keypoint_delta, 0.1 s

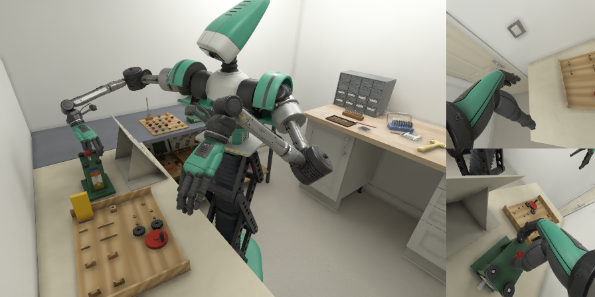R -572 578 999, 0 100 1, 83 0 -56, 52, tips 16 10 125, 24 77 125, 7 78 125, -10 41 66, -22 39 60. L -57 396 493, 0 100 0, 56 0 83, 96, tips 15 12 123, 21 -106 124, 4 -106 125, -13 -107 122, -28 -104 102. Base. Camera 1631, 1 48 88, 100 -2 0

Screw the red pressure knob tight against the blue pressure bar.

R513499484508501494494500504t499509500i500501500m500500500r500500499l500500499 L501500499 B500500500
